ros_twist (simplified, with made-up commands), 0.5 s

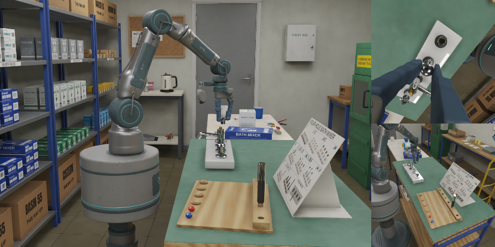R 443 238 215, 1 -1 -100, -97 -25 -1, 26. Base. Camera 395 -1672 528, -6 98 -17, 100 6 0

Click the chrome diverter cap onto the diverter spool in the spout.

twist: {linear: {x: -0.011, y: 0.237, z: 0.000}, angular: {x: 0.00, y: 0.00, z: 0.00}}
gripper: {position: 0.000}
cmd_vel: {linear: {x: 0.000, y: 0.000}, angular: {z: 0.000}}
